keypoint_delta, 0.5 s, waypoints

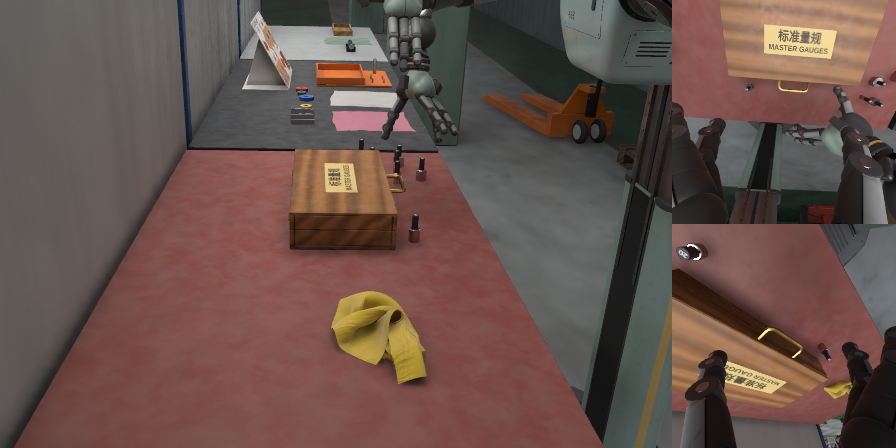R 188 439 1563, -5 95 -30, 76 -16 -63, 126, tips 0 -76 145, 23 102 129, 0 74 147, -23 102 129. L 140 246 1464, 0 100 0, -2 0 100, 126, tips 0 76 145, 23 -102 129, 0 -74 147, -23 -102 129. Base. Camera 611, 1 40 92, 100 -2 0

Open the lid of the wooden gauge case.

R512477409425448483483556609t500500500i500500500r500500500 L500500500t500500500i500500500r500500500 B500500500
